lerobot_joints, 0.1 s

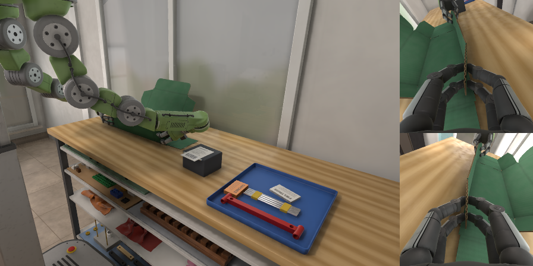R joints 25 15 34 32 109 -140 13, 517 -187 43, -4 87 -49, 94 19 28, 0, tips 19 -5 146, 18 7 147, -18 5 146, -18 -7 145. L joints 25 20 28 33 110 -142 14, 522 191 43, -6 -87 -49, -94 22 -27, 0, tips 19 5 145, 18 -7 146, -18 -6 146, -18 6 145. Torso joints 730. Base. Camera -317 -994 508, 77 53 -36, 58 -81 3
{"right_j1.pos": 25.1, "right_j2.pos": 15.3, "right_j3.pos": 33.6, "right_j4.pos": 32.2, "right_j5.pos": 108.6, "right_j6.pos": -139.6, "right_j7.pos": 12.8, "right_grip.pos": 0, "right_thumb_x.pos": 18.7, "right_thumb_y.pos": -4.8, "right_thumb_z.pos": 146.0, "right_index_x.pos": 18.4, "right_index_y.pos": 7.5, "right_index_z.pos": 147.2, "right_middle_x.pos": -18.4, "right_middle_y.pos": 5.3, "right_middle_z.pos": 146.2, "right_ring_x.pos": -18.4, "right_ring_y.pos": -7.2, "right_ring_z.pos": 145.1, "left_j1.pos": 25.0, "left_j2.pos": 20.3, "left_j3.pos": 27.5, "left_j4.pos": 33.0, "left_j5.pos": 109.6, "left_j6.pos": -141.9, "left_j7.pos": 13.6, "left_grip.pos": 0, "left_thumb_x.pos": 18.8, "left_thumb_y.pos": 4.9, "left_thumb_z.pos": 144.8, "left_index_x.pos": 18.4, "left_index_y.pos": -7.5, "left_index_z.pos": 146.4, "left_middle_x.pos": -18.4, "left_middle_y.pos": -6.2, "left_middle_z.pos": 145.9, "left_ring_x.pos": -18.4, "left_ring_y.pos": 6.1, "left_ring_z.pos": 145.2, "t1.pos": 729.6, "forward.pos": 0.0, "left.pos": 0.0, "turn_left.pos": 0.0}

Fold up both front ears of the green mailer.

{"right_j1.pos": 23.5, "right_j2.pos": 17.7, "right_j3.pos": 33.1, "right_j4.pos": 31.3, "right_j5.pos": 109.0, "right_j6.pos": -144.4, "right_j7.pos": 8.5, "right_grip.pos": 0, "right_thumb_x.pos": 18.6, "right_thumb_y.pos": 19.4, "right_thumb_z.pos": 131.9, "right_index_x.pos": 18.4, "right_index_y.pos": -28.5, "right_index_z.pos": 122.3, "right_middle_x.pos": -18.4, "right_middle_y.pos": -32.9, "right_middle_z.pos": 114.8, "right_ring_x.pos": -18.4, "right_ring_y.pos": 19.8, "right_ring_z.pos": 129.4, "left_j1.pos": 23.2, "left_j2.pos": 22.9, "left_j3.pos": 26.9, "left_j4.pos": 31.9, "left_j5.pos": 110.0, "left_j6.pos": -146.5, "left_j7.pos": 9.2, "left_grip.pos": 0, "left_thumb_x.pos": 18.7, "left_thumb_y.pos": -15.4, "left_thumb_z.pos": 132.7, "left_index_x.pos": 18.4, "left_index_y.pos": 26.3, "left_index_z.pos": 122.6, "left_middle_x.pos": -18.4, "left_middle_y.pos": 32.0, "left_middle_z.pos": 115.3, "left_ring_x.pos": -18.4, "left_ring_y.pos": -22.7, "left_ring_z.pos": 127.9, "t1.pos": 729.6, "forward.pos": -0.1, "left.pos": 0.0, "turn_left.pos": 0.0}
